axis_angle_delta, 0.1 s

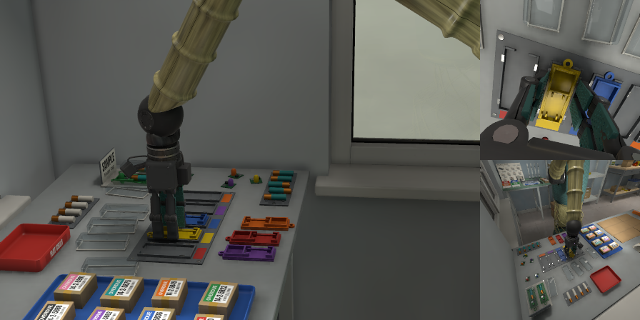R 800 -292 30, 0 0 -100, 17 -98 0, 45. Base. Camera 188 883 655, 34 -87 -35, -94 -35 -4

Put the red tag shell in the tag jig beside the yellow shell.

position: -0.4 0.0 1.5
base: 0.0 0.0 0.0
